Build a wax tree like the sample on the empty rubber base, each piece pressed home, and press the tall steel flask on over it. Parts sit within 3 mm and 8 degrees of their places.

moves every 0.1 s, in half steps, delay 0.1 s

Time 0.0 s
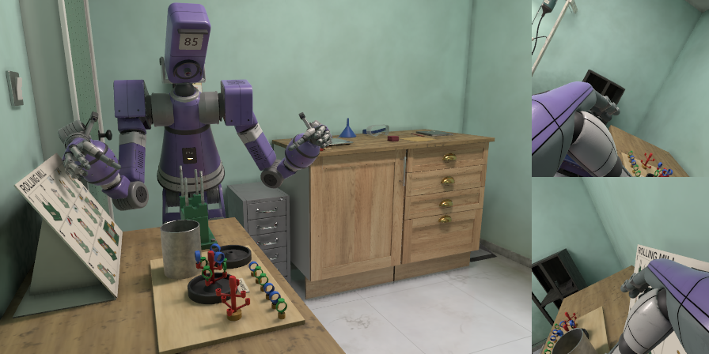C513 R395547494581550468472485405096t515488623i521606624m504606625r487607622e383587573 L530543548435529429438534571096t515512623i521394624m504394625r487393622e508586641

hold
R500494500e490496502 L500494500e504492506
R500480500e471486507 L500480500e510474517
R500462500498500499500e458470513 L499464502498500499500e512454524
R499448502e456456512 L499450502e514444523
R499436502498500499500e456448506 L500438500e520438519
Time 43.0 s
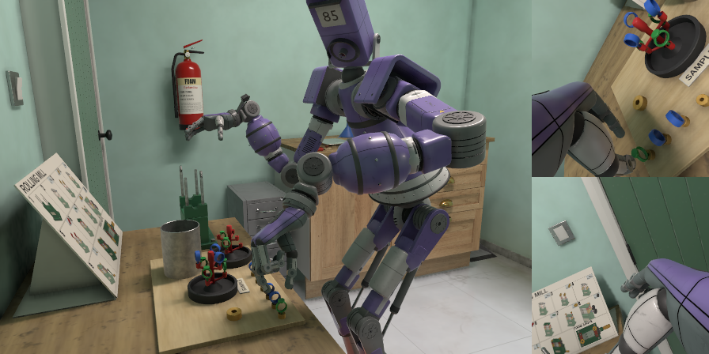C513 R448538581476549416403484518096t515488623i521606624m504606625r487607622e526580609 L503589415512591461596500529014t515474624i516433626m506456574r490460566e595528440

L507532492500496500500t500495500i500506500
L504524492t500495500i500507500
L502514496t500496500i500507500
Lt500496500i501507500
Lt500498500i500502499
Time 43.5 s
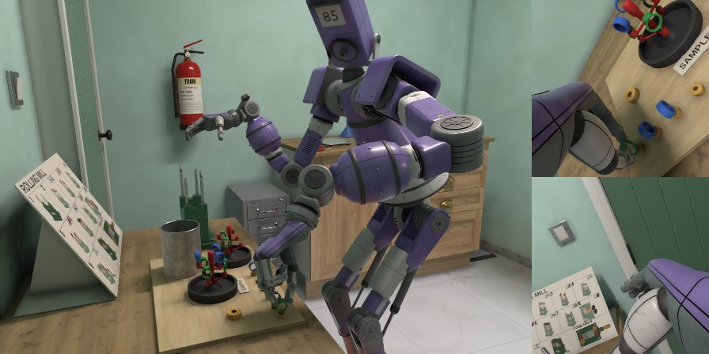C513 R448538581476549416403484518096t515488623i521606624m504606625r487607622e526580609 L505595413512591461595500531003t515467625i516441626m506456574r490460566e594530441

Lt500496499i501506498m500500499
Lt501492497i502510496m500500497r500500497
Lt501491497
Lt501492498m500500497r500500497
Lt500495499i500506499m500500497r500500497
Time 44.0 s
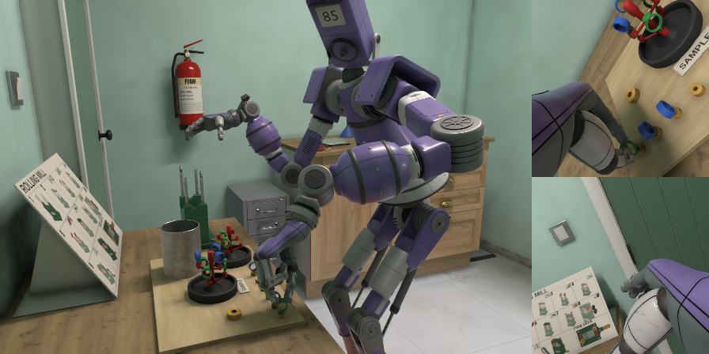C513 R448538581476549416403484518096t515488623i521606624m504606625r487607622e526580609 L505595413512591461595500531002t515466624i516443626m506456572r490460563e594530441

Lm500500497r500500497
Lm500500497r500499498
L502500499
L502492499
L500482500
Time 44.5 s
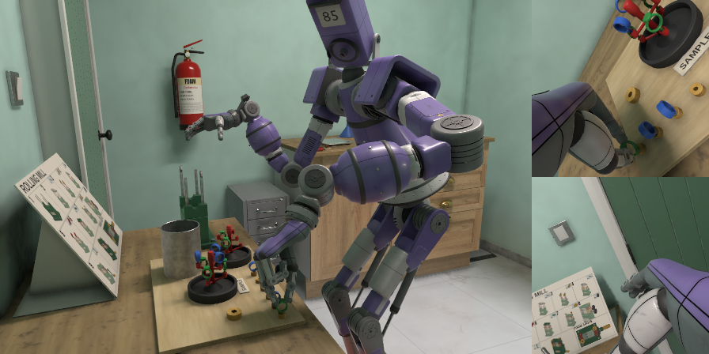C513 R448538581476549416403484518096t515488623i521606624m504606625r487607622e526580609 L505595413513591461595500531002t515467624i516443627m506456568r490459560e594530441

L498464501
L498452507500504500500
L490446530500518500500
L484452559502536499500
L476460582502552499500
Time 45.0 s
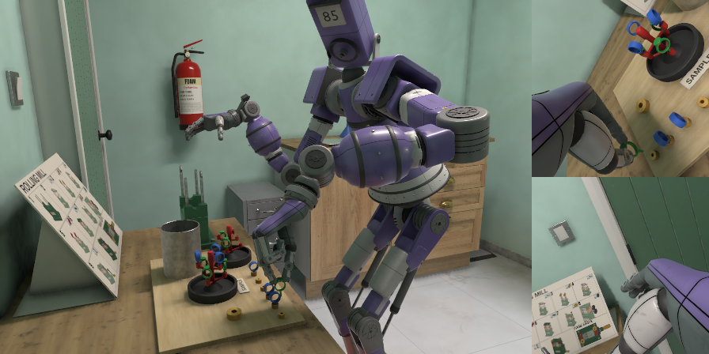C513 R448538581476549416403484518096t515488623i521606624m504606625r487607622e526580609 L503584417509591460597500522002t515467624i516443626m506456568r490459560e596526440

L472466594500562500500
L471470600500564500500
L471472600503564500500t501493498i501507497r500499499
L469472600503564500500t502492498i502508497m500500499
L469472600500566500500i502509497m500500498r500499498e474510499
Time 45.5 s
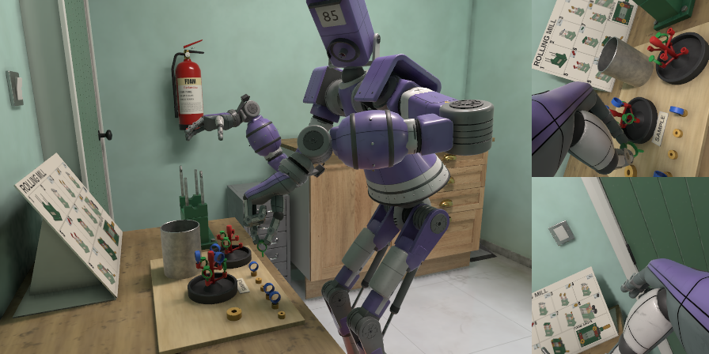C513 R448538581476549416403484518096t515488623i521606624m504606625r487607622e526580609 L495575442487591461595500468002t515467624i516444626m506456568r490458560e597522439

L469474600500568500500t502490497m500500497r500499498
L469480597503568500500m500500497r500499497
L472490590503568500500i501509497
L472496584500570500500t501491497m500499498
L475508578500566500500
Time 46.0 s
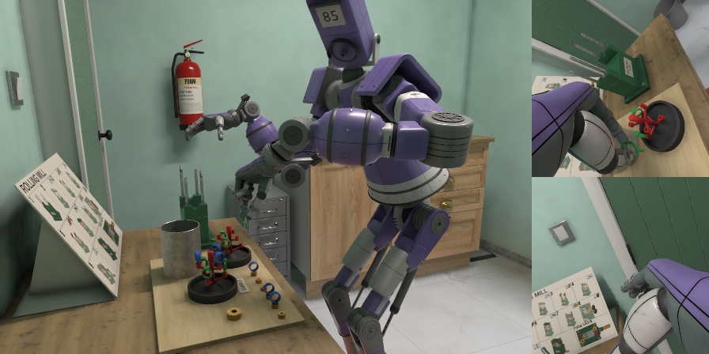C513 R448538581476549416403484518096t515488623i521606624m504606625r487607622e526581609 L487570468467591476558500419001t516466624i517443626m506456564r490457556e587528440

L478520568502556499500
L487540539500534500500
L495554514
L501558502500502500500t501493498i501509497
L502544499t501496499i500506498m500501501r500500501
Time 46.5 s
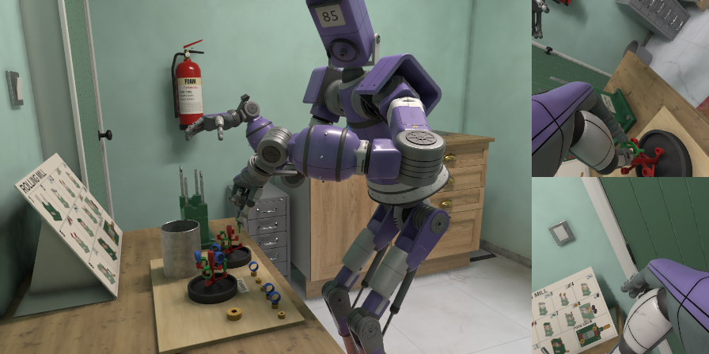C513 R448538581476549416403484518096t515488623i521606624m504606625r487607622e526580609 L483579480461591488528500404002t516466624i517443626m506455563r490457556e576537444

L500528500m500501503r500501502
Lr500501503
Li501505498m500500503
hold
hold
